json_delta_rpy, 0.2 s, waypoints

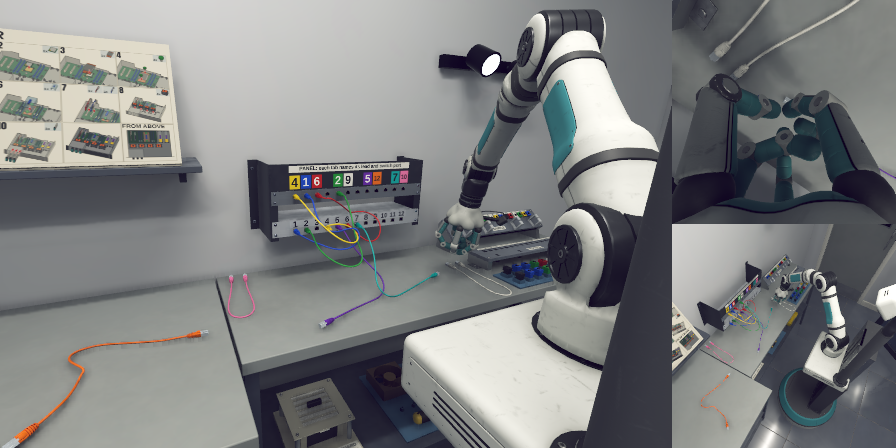R 607 -292 953, 21 0 -98, 1 100 0, 22, tips 0 -19 133, 10 -3 141, 11 16 133, -11 16 133, 20 7 94. Base. Camera -144 447 1308, 87 -40 -27, -41 -91 2

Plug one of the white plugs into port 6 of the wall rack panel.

{"arm": {"position": {"x": 24.8, "y": -6.4, "z": -12.9}, "thumb": {"thumb_x": 0.0, "thumb_y": 0.4, "thumb_z": -0.3}, "index": {"index_x": -15.5, "index_y": 5.0, "index_z": -11.6}, "middle": {"middle_x": -0.2, "middle_y": -0.7, "middle_z": 0.0}, "ring": {"ring_x": -0.1, "ring_y": 0.1, "ring_z": 0.0}, "little": {"little_x": 0.0, "little_y": 0.1, "little_z": -0.3}}, "base": {"forward": 0.1, "left": 0.0, "turn_left": 0.0}}
